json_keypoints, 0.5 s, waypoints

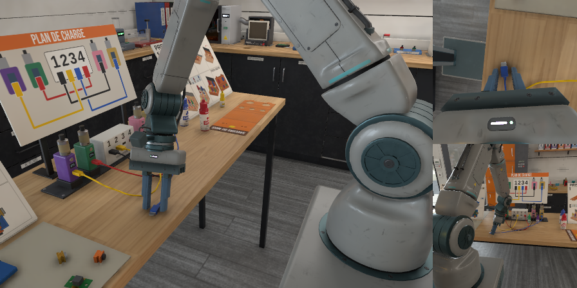R 479 4 15, -9 36 -93, 97 23 -1, 28. Base. Camera 114 460 427, 39 -82 -42, -90 -43 0
{"arm": {"points": [490.4, -39.5, 126.4, 455.7, -1.9, 15.2, 502.8, 9.1, 14.7]}, "base": [0.0, 0.0, 0.000]}

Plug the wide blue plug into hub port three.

{"arm": {"points": [490.3, -39.5, 124.3, 463.2, -0.2, 13.0, 495.4, 7.3, 12.7]}, "base": [-0.1, 0.0, 0.000]}
